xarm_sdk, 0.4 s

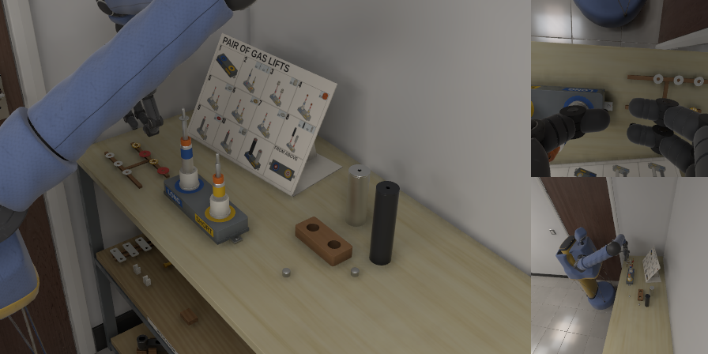R 560 75 180, -1 0 -100, 5 100 0, 18, tips 0 -22 158, 15 19 160, -15 19 159. Base. Camera -178 -1323 1114, 51 64 -57, 78 -62 0
arm.set_servo_cartesian([560.0, 74.5, 180.0, -179.9, -0.4, 177.1])
arm.set_gripper_position(101)
arm.move_thumb(0.0, -21.5, 157.6)
arm.move_index(15.2, 18.8, 159.5)
arm.move_middle(-15.2, 19.2, 159.4)
base.move(0.0, 0.0, 0.0)

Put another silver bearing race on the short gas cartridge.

arm.set_servo_cartesian([547.1, 130.7, 94.9, -180.3, -0.4, 177.2])
arm.set_gripper_position(110)
arm.move_thumb(0.0, -22.0, 158.2)
arm.move_index(15.2, 20.4, 160.2)
arm.move_middle(-15.2, 21.0, 160.1)
